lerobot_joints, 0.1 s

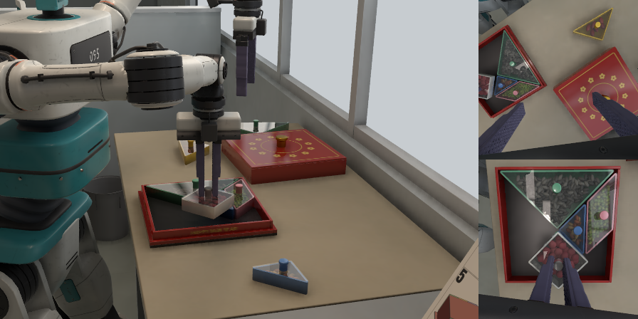R joints 98 10 -99 101 -84 81 -14, 376 20 88, 0 0 -100, 97 25 0, 17. L joints -24 135 33 106 129 -80 35, 412 296 255, 0 0 -100, 0 100 0, 128. Torso joints 379. Base. Camera 619 -1141 593, -14 93 -35, 99 16 2
{"right_j1.pos": 97.8, "right_j2.pos": 10.2, "right_j3.pos": -99.1, "right_j4.pos": 101.2, "right_j5.pos": -83.7, "right_j6.pos": 81.0, "right_j7.pos": -14.5, "right_grip.pos": 13, "left_j1.pos": -24.2, "left_j2.pos": 134.9, "left_j3.pos": 32.8, "left_j4.pos": 105.8, "left_j5.pos": 129.0, "left_j6.pos": -80.2, "left_j7.pos": 34.7, "left_grip.pos": 100, "t1.pos": 378.6, "forward.pos": 0.0, "left.pos": 0.0, "turn_left.pos": 0.0}

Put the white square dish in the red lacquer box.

{"right_j1.pos": 97.6, "right_j2.pos": 10.4, "right_j3.pos": -99.3, "right_j4.pos": 101.3, "right_j5.pos": -84.0, "right_j6.pos": 80.7, "right_j7.pos": -14.5, "right_grip.pos": 0, "left_j1.pos": -24.3, "left_j2.pos": 134.9, "left_j3.pos": 32.8, "left_j4.pos": 105.8, "left_j5.pos": 129.0, "left_j6.pos": -80.2, "left_j7.pos": 34.7, "left_grip.pos": 100, "t1.pos": 378.8, "forward.pos": 0.0, "left.pos": 0.0, "turn_left.pos": 0.0}
